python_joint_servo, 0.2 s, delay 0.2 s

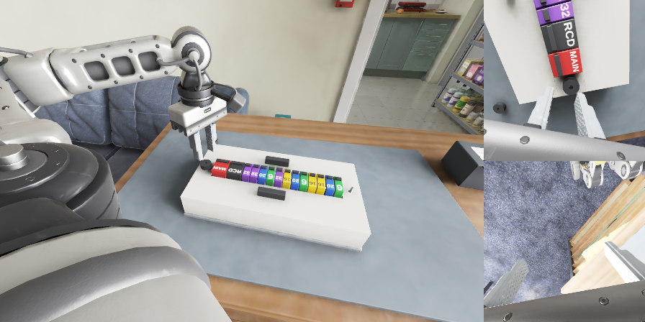R joints 10 121 17 112 -51 101 -153, 298 -358 300, 0 0 -100, 0 100 0, 110. L joints 80 99 -72 124 -84 96 -54, 291 413 117, 0 0 -100, -98 -17 0, 31. Torso joints 379. Base. Head 49 40. Camera 96 64 412, 51 58 -64, 75 -66 0
right.servo_j([0.170, 2.116, 0.290, 1.949, -0.884, 1.758, -2.662])
right.gripper.move(0.110)
left.servo_j([1.404, 1.725, -1.262, 2.165, -1.471, 1.677, -0.946])
left.gripper.move(0.031)
torso.move(0.379)
base.move(0.000, 0.000, 0.000)
head.move(0.850, 0.699)

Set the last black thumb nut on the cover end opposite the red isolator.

left.servo_j([1.371, 1.624, -1.257, 1.874, -1.526, 1.677, -1.335])
left.gripper.move(0.040)
head.move(0.848, 0.699)
